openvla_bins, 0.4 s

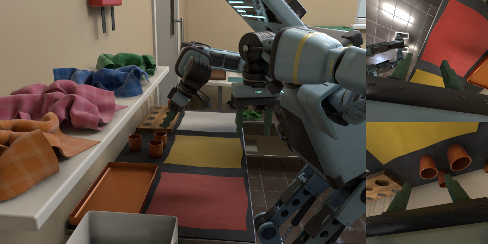R -50 -5 1172, -48 77 42, -25 33 -91, 70. L 177 21 845, 1 94 33, -100 3 -7, 59. Base. Camera 498, -1 -94 -34

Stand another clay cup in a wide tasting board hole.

128 129 125 128 128 128 162 128 128 128 128 128 128 137 128 128 128
